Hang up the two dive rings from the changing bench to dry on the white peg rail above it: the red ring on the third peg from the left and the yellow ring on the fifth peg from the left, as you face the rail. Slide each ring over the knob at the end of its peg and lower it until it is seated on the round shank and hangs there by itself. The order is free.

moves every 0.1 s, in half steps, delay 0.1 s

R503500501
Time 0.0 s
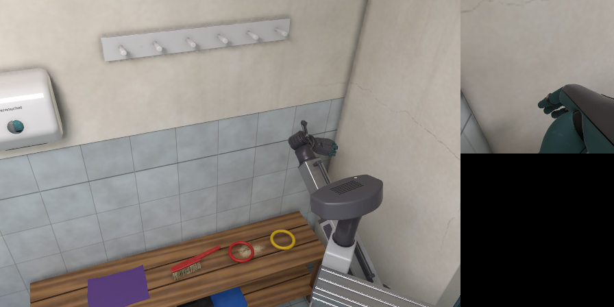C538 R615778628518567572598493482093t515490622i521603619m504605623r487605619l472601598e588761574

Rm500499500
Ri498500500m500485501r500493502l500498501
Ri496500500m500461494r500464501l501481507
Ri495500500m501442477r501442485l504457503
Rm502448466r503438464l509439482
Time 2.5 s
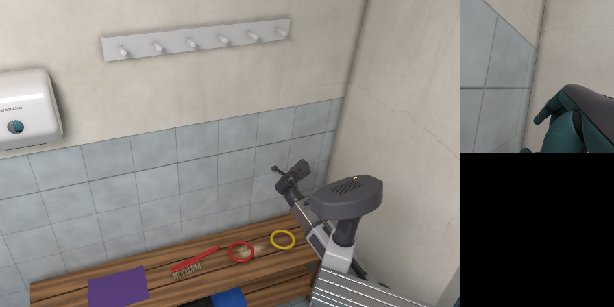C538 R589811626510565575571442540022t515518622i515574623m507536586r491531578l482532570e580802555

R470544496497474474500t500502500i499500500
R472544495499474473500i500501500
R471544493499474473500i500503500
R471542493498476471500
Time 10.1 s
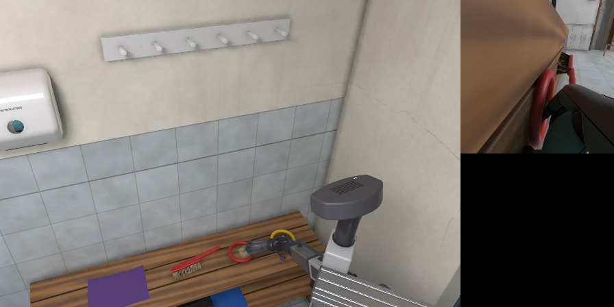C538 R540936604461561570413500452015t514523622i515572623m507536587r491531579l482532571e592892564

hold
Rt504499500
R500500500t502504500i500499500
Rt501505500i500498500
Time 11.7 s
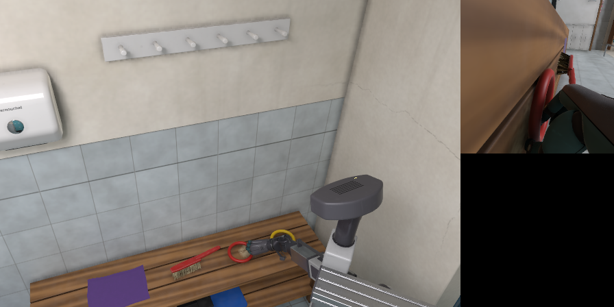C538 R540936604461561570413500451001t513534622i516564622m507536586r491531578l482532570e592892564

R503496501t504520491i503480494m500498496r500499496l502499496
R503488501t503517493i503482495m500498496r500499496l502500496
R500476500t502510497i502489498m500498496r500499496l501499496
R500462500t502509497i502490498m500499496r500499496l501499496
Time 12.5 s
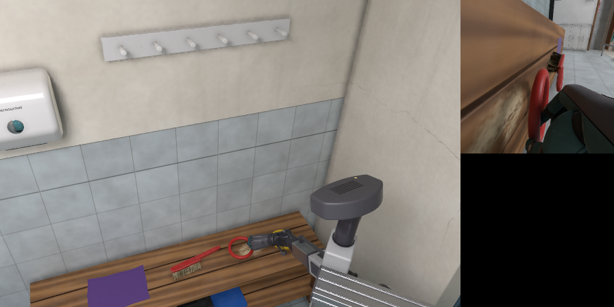C538 R540925604462561569413500451000t513533622i516563622m507532576r492529569l484530559e592883564

Rt505521491i503481494m500500497r500500496l500501499
Rt505522490i503478493m500500497l500501499
Rr500500497
R503496501t505521491m500501498r500500497
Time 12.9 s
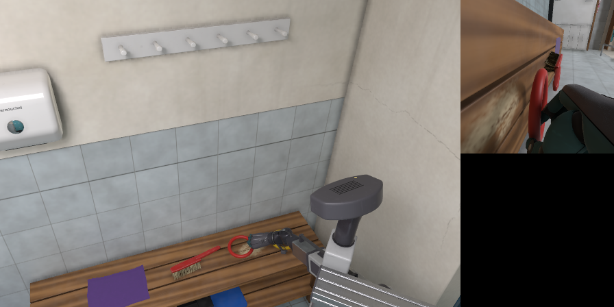C538 R540923604461561569413500451000t513535621i517564623m507531572r492528566l484531557e592881564

R502490499m500501498e501490502
R502480499e501480502
R500472500e498472501
R501464502e498466501
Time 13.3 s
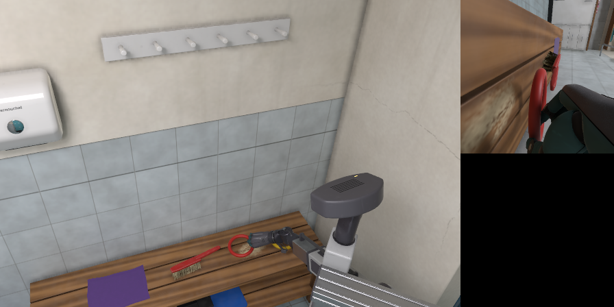C538 R540920604461561569413500451000t513535621i517564623m507532570r492528565l483531556e592878563

R503456501e498456501
R503448501e500450500
R502444499t507521491r500501498e500446500
R500448500e498450501
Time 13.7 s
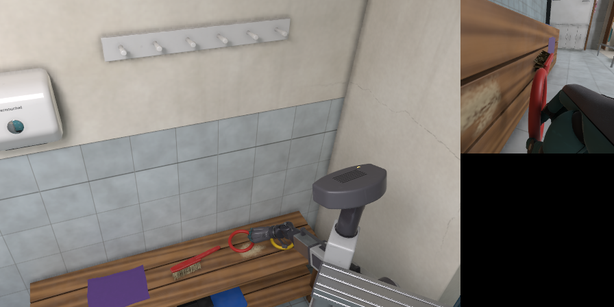C538 R540910604461561569413500451000t513535621i517564623m507532570r492528565l483531556e592869563

R501456502e498458501
R501456502e498456501
R503454501e500456500
R502454499e500456500
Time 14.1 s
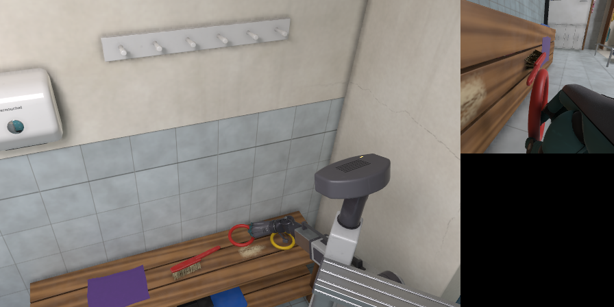C538 R539900604461561569413500451000t514535621i517564623m507532570r492529564l483531556e592859564

R503462501e498462501
R501460502e499460503
R503456501e498456501
R502454499e500454500
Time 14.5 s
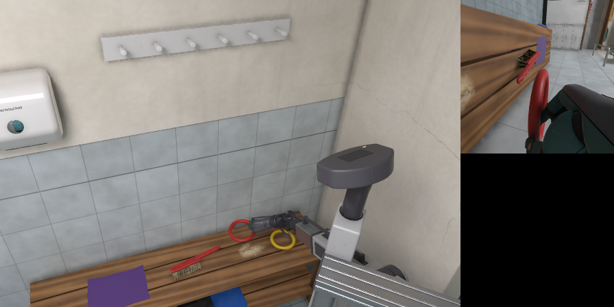C538 R540891604461561569413500451000t514535621i517564623m507532570r492529564l483531556e592850564

R502450499e500452500
R501454502e498456501
R501456502e499458503
R503460501e498460501
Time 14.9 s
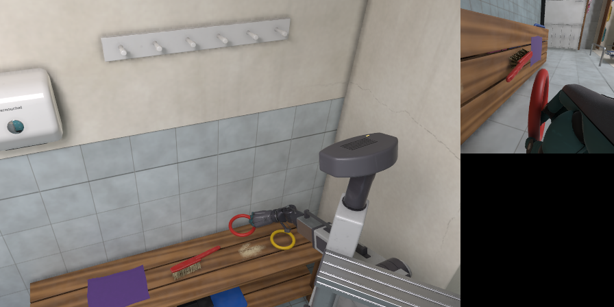C538 R539882604461561569413500451000t514535621i517564623m507532570r492529564l483531556e592840563

R502460499e501460502
R503458501e498458501
R503456501e498456501
R503454501e500456500
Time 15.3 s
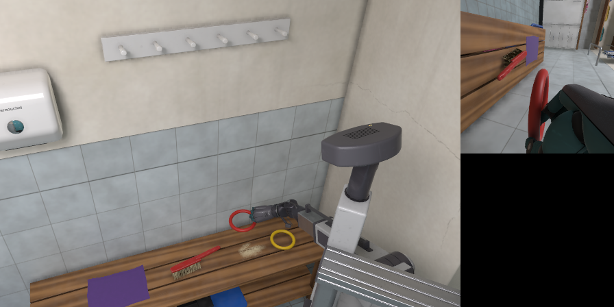C538 R540873604461561569413500451000t514535621i517564623m507532570r492529564l483531556e592831563

R501454502e498454501
R501454502e498456501
R502460499t506520492e500460500
R502470499e498468501
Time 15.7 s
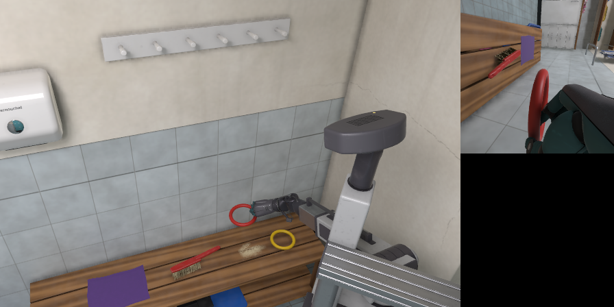C538 R539863604461561569413500451000t514535621i517564623m507532570r492529564l483531556e592822564

R503480501
R503488501
hold
hold
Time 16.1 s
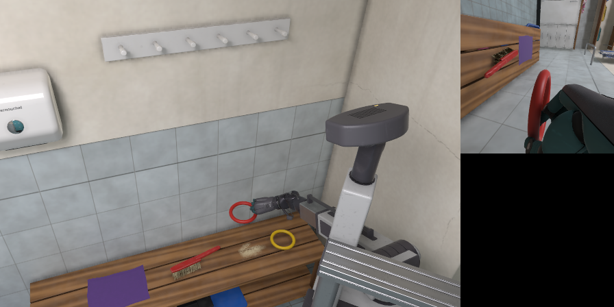C538 R540860604461561569413500451000t515534622i517563623m507532570r492529564l483531556e592817563

hold
R497474499
R491448496
R483424491
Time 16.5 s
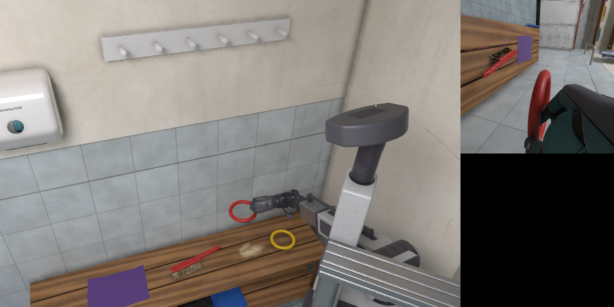C538 R539856604461561569413500451000t515534622i517563623m507532570r492529564l483531556e592816563

R479408491
R478396490t503520492
R478390490
R477390488505498504500
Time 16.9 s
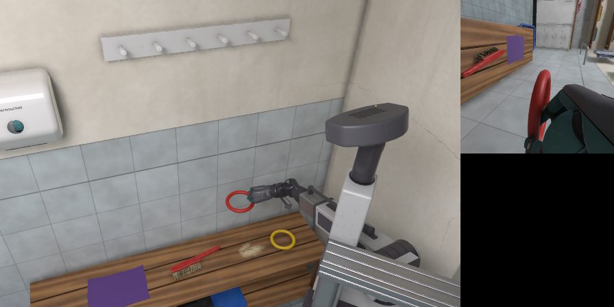C538 R534837602462561569412500452000t515534622i517563623m507532570r492529564l483531556e589800561

R478394490510496510500
R481398490519492517500
R481402490526490522500
R481406490530490524500
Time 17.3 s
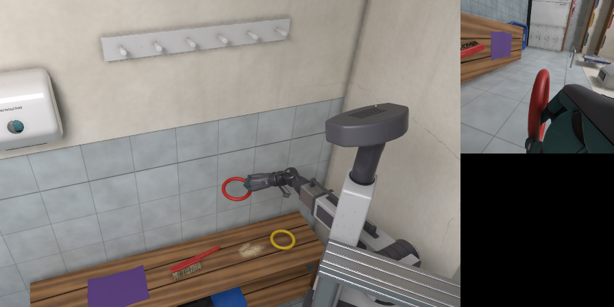C538 R529814599455551573415499448000t514535622i517563623m507532570r492529564l483531556e587784557

R482408489530492524500
R482408489530494524500
R481406490531494526500
R481406490531496526500
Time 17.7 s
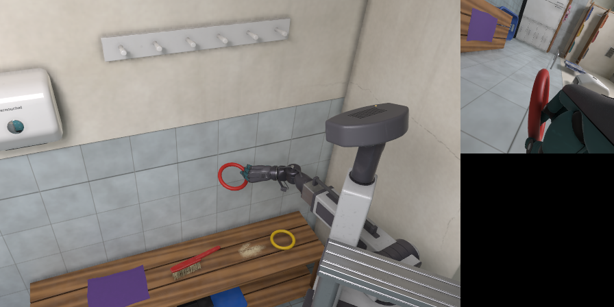C538 R524793597444526579418496443000t514534622i517563623m507532570r492529564l483531556e587777553

R482406492531498526500
R479404491531500526500
R479402491533500525500
R479400491531502526500
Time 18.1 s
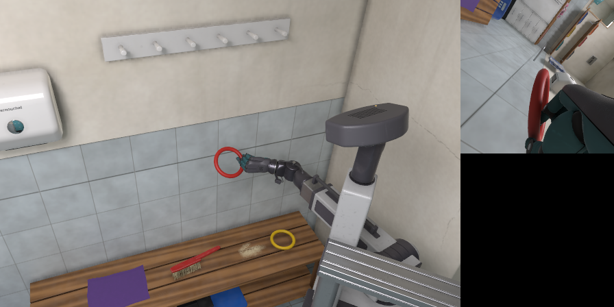C538 R518772594441498580420495441000t514534622i517563623m507532570r492529564l483531556e585772550

R477398492531504526500
R474398491529506527500
R475396493529506527500
R475396493526508526500
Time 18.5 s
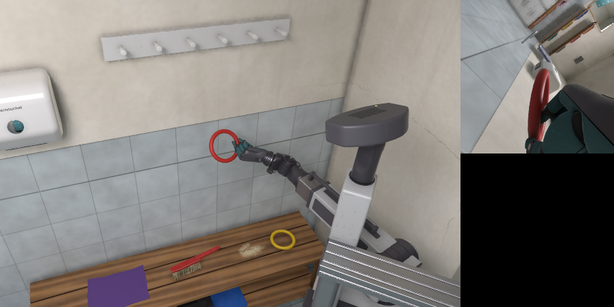C538 R513749592446470579419493442000t514534622i517563622m507532570r492529564l483531556e579765548

R475396493525510525500
R474396494524512526500
R473394497521512525500t506520492i503477493
R471396498518514524500
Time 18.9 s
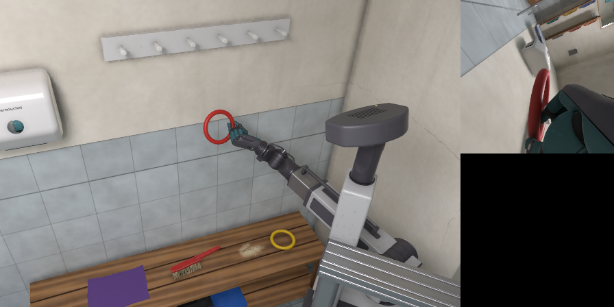C538 R507726590458448575417489446000t514534622i517563622m507532570r492529564l483531556e570756547

R471394498518514524500
R471394498516514523500
R470394501512516521500
R470394503509516520500
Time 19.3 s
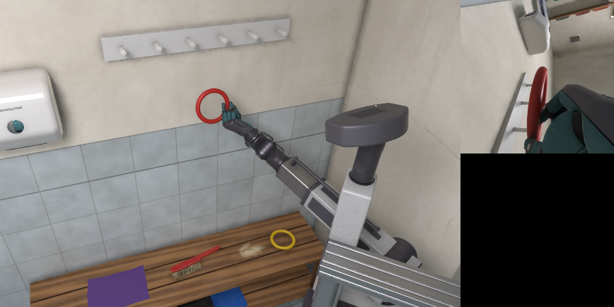C538 R501702589475434571414481453000t515533622i519562622m507532570r492529564l483531556e558745547

R468394504508516518500
R467394507507516517500
R466396510504516516500
R467400514503512514500
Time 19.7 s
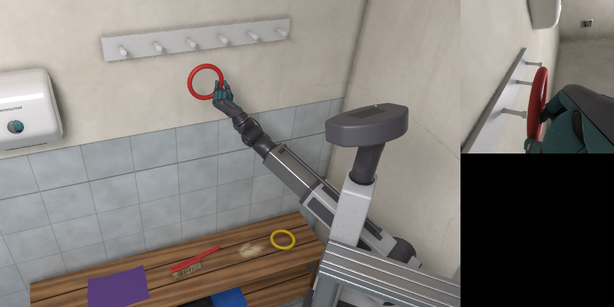C538 R494679590492429569412472462000t515533622i519562622m507532570r492529564l483531556e544730548

R467408523503506510500
R469424534503502505500
R471446542
R476472551t506522492
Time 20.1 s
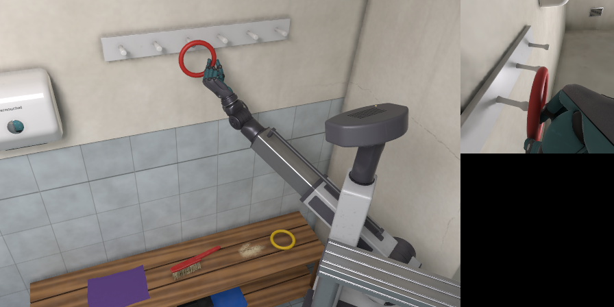C538 R486662596500427568412468465000t515533622i519562622m507532570r492529564l483531556e532715552

R479494553
R485504550
R489504545t506524490i500480493
R490504540
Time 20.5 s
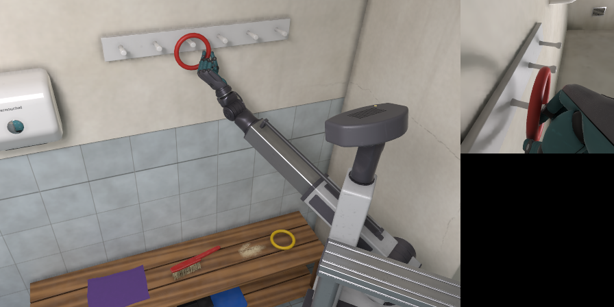C538 R481660606499427568412468465000t516532623i519561622m507532570r492529564l483531556e527712562

R491504533
R496502518i503481494
R502498508
hold
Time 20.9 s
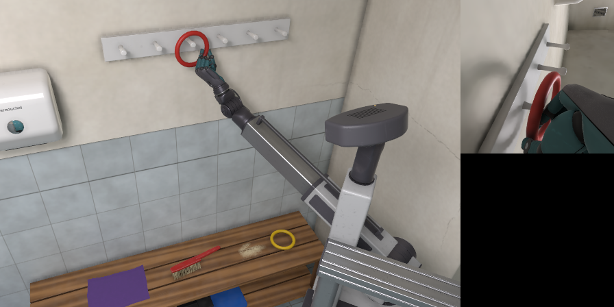C538 R479661611499427568412468465000t518532623i516561622m507532570r492529564l483531556e524713568

Rt502524490
hold
hold
R505498502
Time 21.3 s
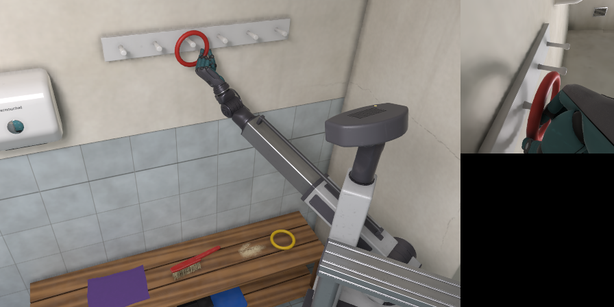C538 R479661612499427568412468465000t517532623i516561622m507532570r492529564l483531556e524712568

hold
R505498502t501524490
hold
hold
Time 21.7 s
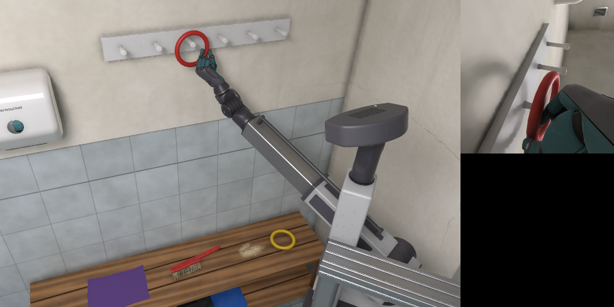C538 R480661611499427568412468465000t516532623i516562622m507532570r492529564l483531556e524712568

R504500502
R503504505
R501508506
R501510506
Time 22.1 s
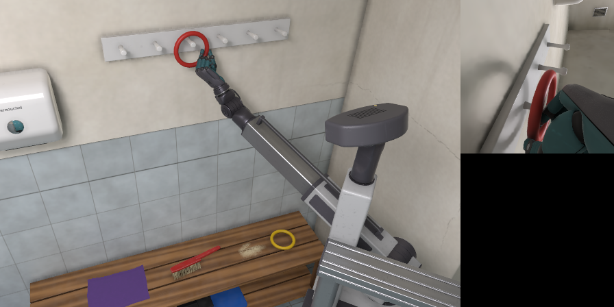C538 R479662612499427568412468465000t515533623i516562622m507532570r492529564l483531556e524713569

R501508506
R501508506
R500508504
R500508504
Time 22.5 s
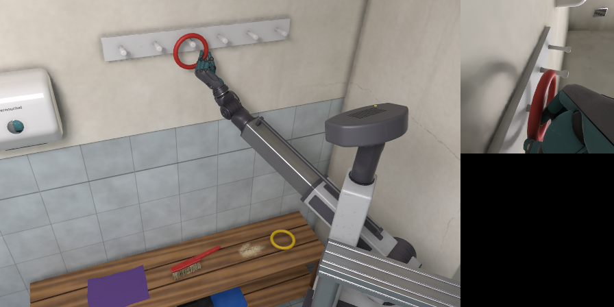C538 R479664613499427568412468465000t515533623i516562622m507532570r492529564l483531556e524715569

R500506504
R502506503
R504506502
R504506502
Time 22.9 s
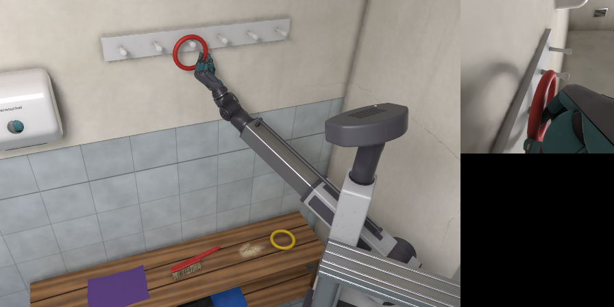C538 R478666613499427568412468465000t515533623i516562622m507532570r492529564l483531556e523717570

R504506502t502523490i504479493
R504506502
R504498502
Rt501520492
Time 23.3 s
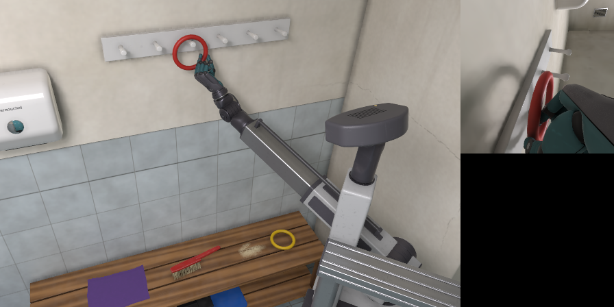C538 R478667613500427568412467465000t516534622i518563623m507532570r492529564l483531556e523718570

hold
hold
hold
hold
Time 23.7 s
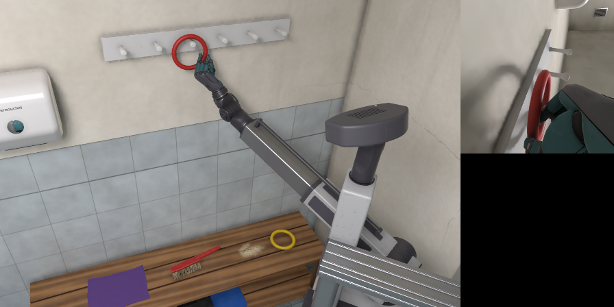C538 R478667613500427568412467465000t516534622i519563623m507532570r492529564l483531556e523717570

Rt501516494i501481494
Rt500506498i499493498r500500499
Rt500499500i500501500r500500499l500500499
R504498500r499500500l499500500
